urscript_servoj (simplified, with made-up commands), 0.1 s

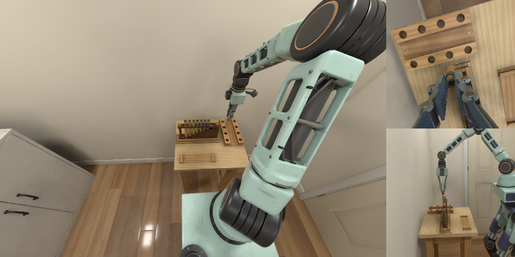R joints 34 33 27 101 -19 50 -87, 516 -117 215, 1 -1 -100, -100 2 -1, 14. Torso joints 411. Base. Camera -5 130 761, 62 -4 -78, -6 -100 0
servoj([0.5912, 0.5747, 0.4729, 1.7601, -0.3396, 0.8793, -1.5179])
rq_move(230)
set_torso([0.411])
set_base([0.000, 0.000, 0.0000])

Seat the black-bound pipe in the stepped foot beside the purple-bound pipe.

servoj([0.5695, 0.4987, 0.5021, 1.7566, -0.2979, 0.9554, -1.4907])
rq_move(241)
set_base([0.000, 0.000, 0.0001])
